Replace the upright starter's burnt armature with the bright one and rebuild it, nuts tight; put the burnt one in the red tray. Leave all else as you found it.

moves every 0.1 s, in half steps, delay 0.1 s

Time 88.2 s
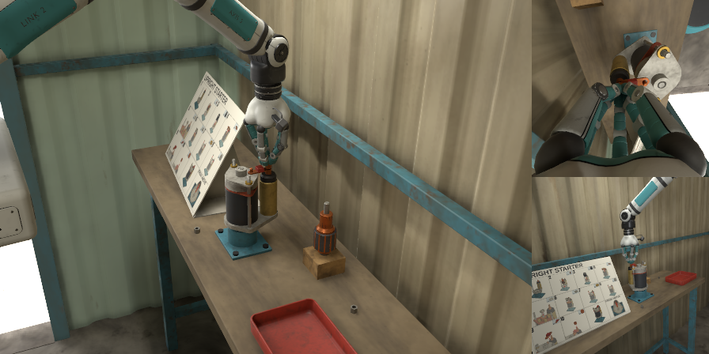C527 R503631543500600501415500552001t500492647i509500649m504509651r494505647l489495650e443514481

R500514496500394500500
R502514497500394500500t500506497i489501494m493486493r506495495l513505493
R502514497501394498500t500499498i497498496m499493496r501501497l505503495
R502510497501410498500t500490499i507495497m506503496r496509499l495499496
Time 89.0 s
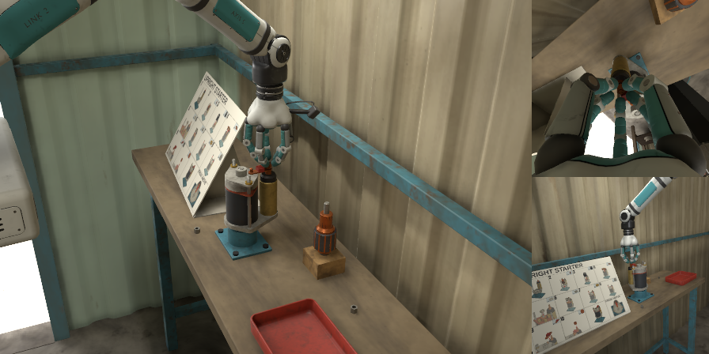C527 R504631543499600500410499456023t500480647i518494646m511516646r489516646l482494646e443514480

R497496498501602498500m500501501r499501500
R499498497500604500500
R499500497500604500500m499499501
R499498497500604500500
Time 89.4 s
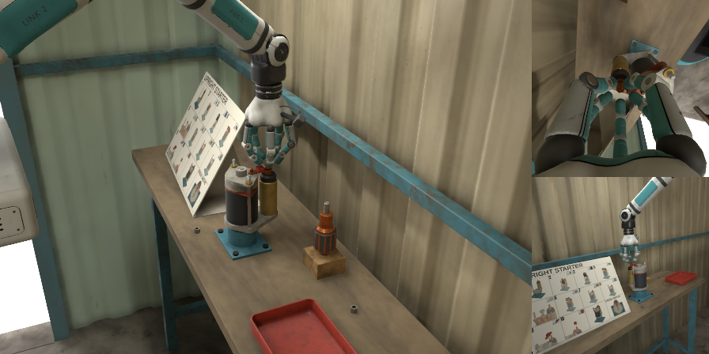C527 R503630543500600500405500531027t500479647i520494646m513518646r488518646l480493646e442513480

R498498496500604500500
R498498496500606500500
R499498497500606500500
R499498497500604500500
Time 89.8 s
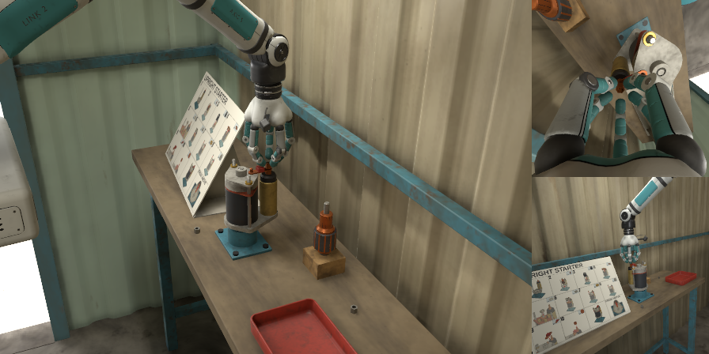C527 R503630543500600500456500590027t500479647i520494646m512517647r488518646l480493646e442513480

R499498497500604500500
R499498497500604500500
R499498497501604498500
R499498497501604498500
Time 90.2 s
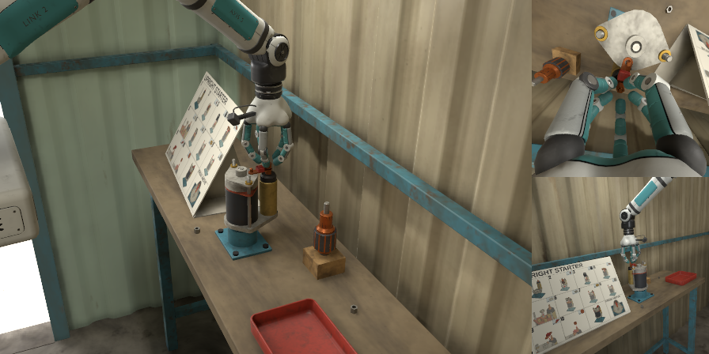C527 R503630543500600499533501594027t500479647i520494646m512517647r488518646l480493646e442514480

R499496497502604501500
R498498496502604501500
R499498497500604500500
R499498497500604500500
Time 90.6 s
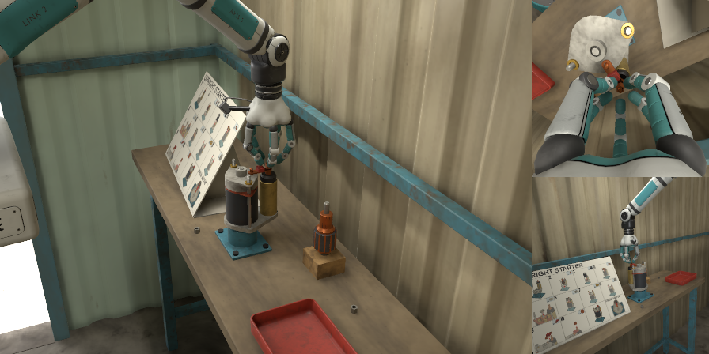C527 R503630543500600500590500543027t500479647i520494646m512517647r488518646l480493646e442513480

R499498497500606500500
R499498497500606500500
R499496497501604498500
R498496496501604498500
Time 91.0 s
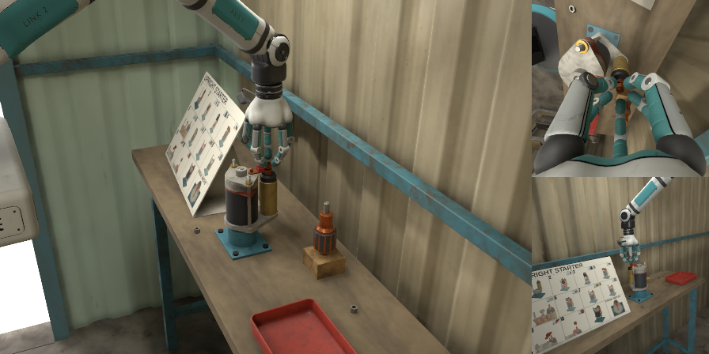C527 R503630543500600499594500465027t500479647i520494646m512517647r488518646l480493646e443514481

R498498496500604500500
R499498497500604500500
R499498497500604500500
R499498497501604498500
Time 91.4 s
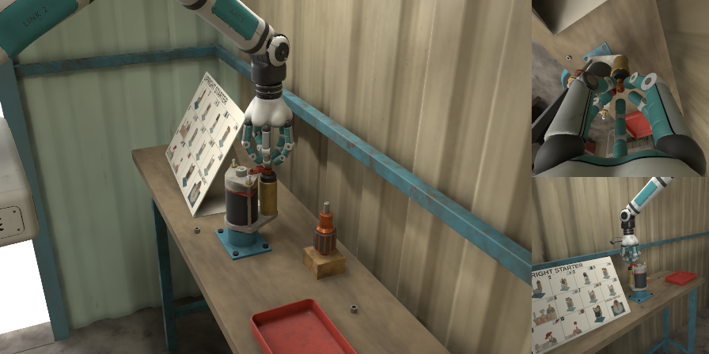C527 R503630543500600499541500409027t500479647i520494646m512517647r488518646l480493646e443514480

R499498497501604498500t500502500i499500500m499498500r501499500l501500500
R499496497500604500500t500506500i496501500m497496500r503496500l504501500
R498498496502600501500m497496500
R498498496500566500500t500506500i495501500m497496500r503496500l504502500
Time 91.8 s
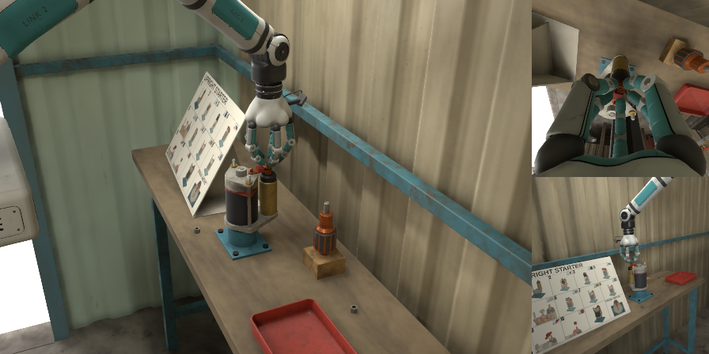C527 R503630543500600500464500407021t500482647i518494647m511515647r489516647l482494647e443514480

R499498497500524500500t500506500i495501500m497495500r503496500l505502500
R499498497t500506500i495502500m497495500r503496500
Rt500506500i495502500m497495500r503495500l505502500
Rt500506500i495502500m496495500r503495500l505502500
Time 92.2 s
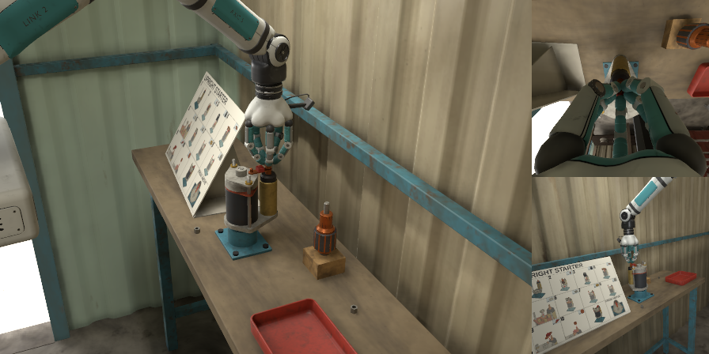C527 R503630543500600500446500416009t500489647i513496647m508510647r492511647l486496647e443514480

Rt500506499i494502499m496494500r503495499l505501499
R499504497i493502499m495493501r504494500l507501499
R499514497500498500500i491503501r505493501l508502501
R498514496500464500500m496495499l509502501
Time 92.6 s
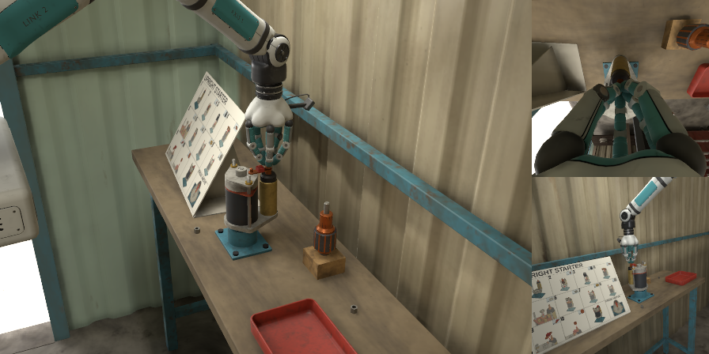C527 R503630543500600500447500415004t500492648i512497649m506509651r493509649l488497649e443514480

R499514497500422500500t500507496i488503494m492488493r507490494l511503495
R499516497500400500500t500509495i487503489m491486491r509489489l512503490
R498516499500394500500m491487491
R497516498500394500500r507494493
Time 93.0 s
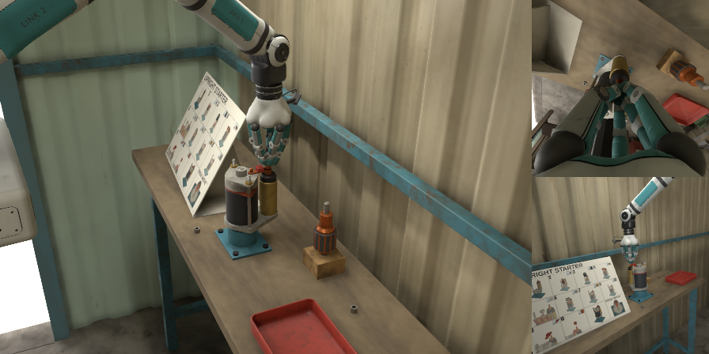C527 R503630542500600500501500400000t500494647i511498650m501505649r494504648l489497650e443514481

R497514498499394502500t500508496i487503492m495490493r509493493l513503492
R497514498499394502500t500509495i485503491m494488492r510492492l514504491
R498514496500394500500i484503491m493487492r511490492l516505491
R498514496502394501500t500510494i483503490m492486491r512489491l517506489
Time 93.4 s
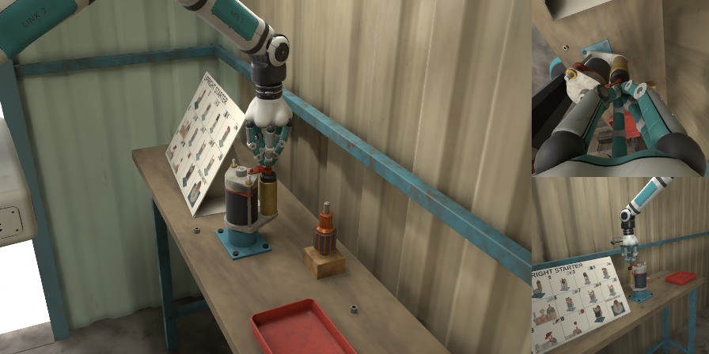C527 R503630543500600500572499431000t500494647i511499648m501506649r492505647l488495649e443514481

R498514496499394502500t500511494i482503489m491485490r513489490l518507488
R498514496499394502500t500512493i481504488m491483489r514488489l520508487
R498514496499394502500i480504487m490482488r515487488l520508487
R498514496499394502500t500514492i479505486m489481487r515486487l521509486
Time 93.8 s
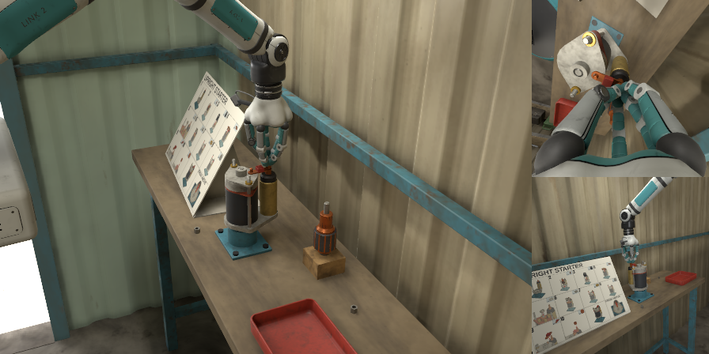C527 R503630543501600500600499503000t500494647i511499648m501506649r492504647l488494649e443514481

R499514494499394502500t500515491i477505485m488481486r516485486l522509485
R499514494499394502500t500516490i477505484m488480484r517484485l523510483
R499514494500394500500i475506483m487479483r517483484l524510482
R499514494500394500500t500517489m487478483l525510482
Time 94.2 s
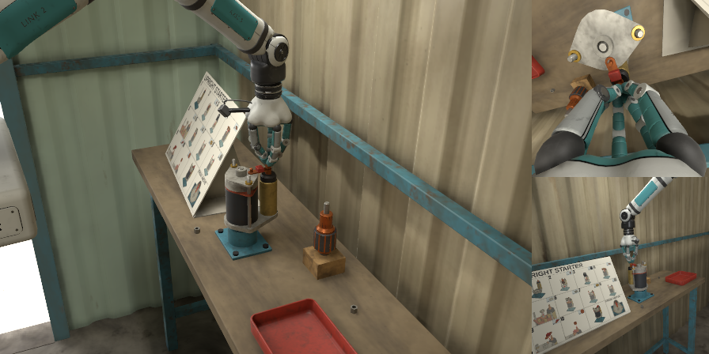C527 R503630543500600500568500573000t500494647i510499648m502505649r492504647l489494648e443514481

R499514494499394502500
R500514496497394501500
R500514496498394499500
R500514496500394500500
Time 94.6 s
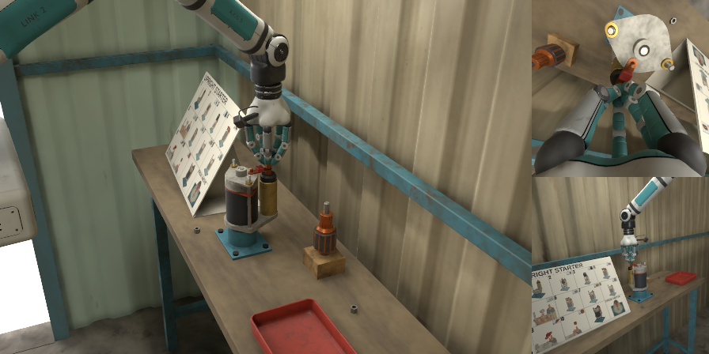C527 R503630543500600500495500600000t500494647i510499648m502506649r492504647l489494648e443514481

R500514496500394500500
R500514496498394499500
R500514496498394499500
R500514496498394499500
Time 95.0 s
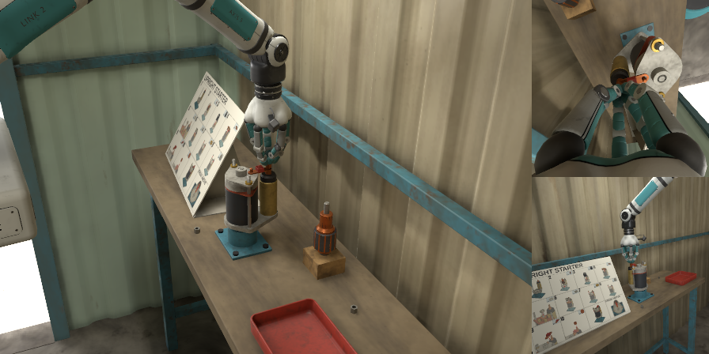C527 R503630543500600500425500567000t500494647i510499648m502506649r492504647l489494648e443514480

R499514497500394500500
R499514497500394500500
R501514498500394500500t500514491i478505485m488481485r515485486l521509485
R499514497501394498500t500502496i491501492m497493493r507496493l510505492
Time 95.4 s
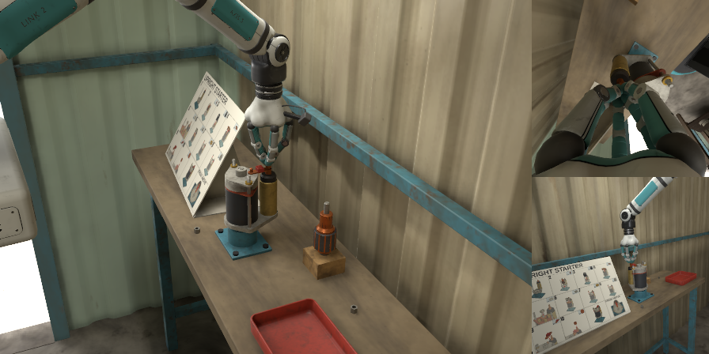C527 R503630542499600500400499494000t500494647i510499648m502506649r492504647l489494648e443514480

R499512497501414498500t500489499i505496497m507506497r498508498l496501497
R499502497500454500500t500484501i510494499m511511498r495513500l491499499
R499494497500506500500t500486502m512512498l492499499
R500492496501560498500t500492501
